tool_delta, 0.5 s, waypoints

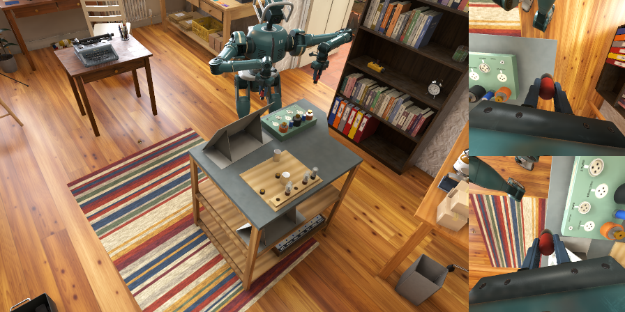R 237 1081 1663, 0 100 1, 83 0 -55, 25. L 609 1054 1841, 0 100 1, 88 -1 47, 25. Base. Camera 1282, 4 70 71, 100 -5 0

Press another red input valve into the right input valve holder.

R504522509499499406491 L500500500500500500492 B500500500
